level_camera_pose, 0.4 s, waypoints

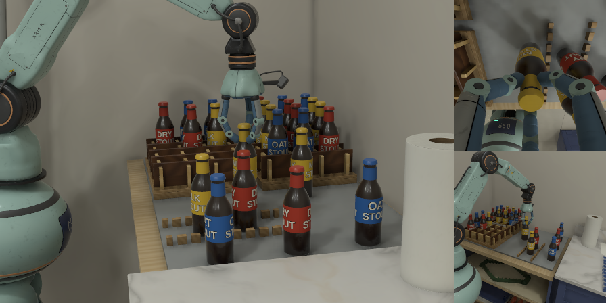R 29 322 1379, 1 100 0, -35 0 -94, 19, tips 0 -17 146, 16 9 146, -15 9 146. Base. Camera 511, -1 25 97, 100 3 0
R507581595501600500465500406019t500500500i500500500m500500500 B500500500

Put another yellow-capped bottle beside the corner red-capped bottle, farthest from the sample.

R495563613501600500465500406024t500531480i463478469m534480470
